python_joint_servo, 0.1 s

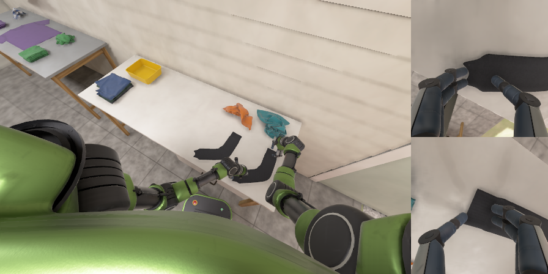R joints 21 17 64 25 -53 135, 581 -378 832, -7 -2 -100, -97 -24 7, 42, tips 0 -30 146, 12 29 146, -12 29 146. L joints -49 -1 85 25 -46 143, 348 -140 831, 2 -7 -100, 27 -96 7, 42, tips 0 30 146, 12 -29 147, -12 -28 146. Torso joints 757. Base. Camera 97 13 1745, 47 11 -88, 22 -97 0
right.servo_j([0.364, 0.293, 1.122, 0.431, -0.921, 2.363])
right.gripper.move(0.042)
right.move_thumb(0.000, -0.030, 0.146)
right.move_index(0.012, 0.029, 0.146)
right.move_middle(-0.012, 0.029, 0.146)
left.servo_j([-0.849, -0.014, 1.477, 0.439, -0.795, 2.490])
left.gripper.move(0.042)
left.move_thumb(0.000, 0.030, 0.146)
left.move_index(0.012, -0.029, 0.147)
left.move_middle(-0.012, -0.028, 0.146)
torso.move(0.757)
base.move(0.000, 0.000, 0.000)

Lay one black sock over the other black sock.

right.servo_j([0.367, 0.294, 1.105, 0.437, -0.908, 2.351])
right.move_thumb(0.000, -0.030, 0.145)
left.servo_j([-0.850, -0.012, 1.462, 0.446, -0.780, 2.481])
left.gripper.move(0.041)
left.move_thumb(0.000, 0.030, 0.145)
left.move_index(0.012, -0.029, 0.146)
left.move_middle(-0.012, -0.029, 0.146)
